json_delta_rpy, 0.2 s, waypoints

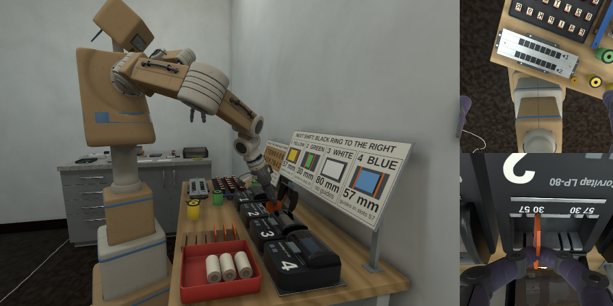R 410 -484 80, 43 -10 -90, 36 93 7, 0, tips 0 -6 145, 0 7 146. L 347 -4 363, 0 0 -100, 0 -100 0, 126, tips 0 75 146, 0 -74 147. Base. Camera -91 -974 367, 54 83 -16, 84 -55 -1

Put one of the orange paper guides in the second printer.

{"right": {"position": {"x": 0.7, "y": 0.3, "z": -5.9}, "thumb": {"thumb_x": 0.0, "thumb_y": 24.5, "thumb_z": -15.4}, "index": {"index_x": 0.0, "index_y": -35.9, "index_z": -25.8}}, "left": {"position": {"x": -0.1, "y": 0.0, "z": 0.0}}, "base": {"forward": 0.1, "left": 0.2, "turn_left": 0.0}}
